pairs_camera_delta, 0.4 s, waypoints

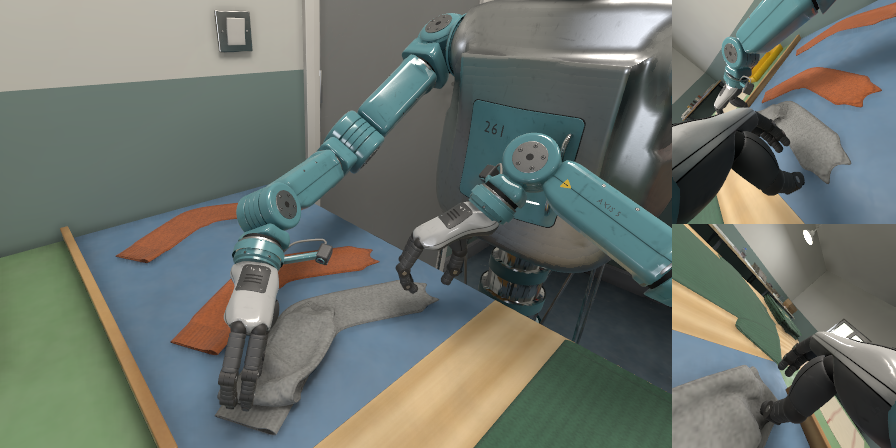R -102 185 439, -12 99 8, 0 8 -100, 51, tips 16 10 123, 21 76 125, 4 76 125. L 145 86 592, -5 86 51, 98 -6 20, 44, tips 15 -17 124, 21 -76 125, 4 -76 125. Base. Camera 1216, 2 -88 -47

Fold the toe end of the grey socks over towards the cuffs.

R: position x=+1 y=-27 z=-15 rotation rx=-0.1 ry=+0.0 rz=+0.0 grip=-6 thumb thumb_x=-1 thumb_y=+7 thumb_z=+1 index index_x=+0 index_y=+0 index_z=+0 middle middle_x=+0 middle_y=+0 middle_z=+0 | L: position x=-5 y=-7 z=+41 rotation rx=+1.7 ry=+1.9 rz=+0.0 grip=+1 thumb thumb_x=+0 thumb_y=+0 thumb_z=+0 index index_x=+0 index_y=+0 index_z=+0 middle middle_x=+0 middle_y=+1 middle_z=-1 | base forward=+0 left=+0 turn_left=+0.0
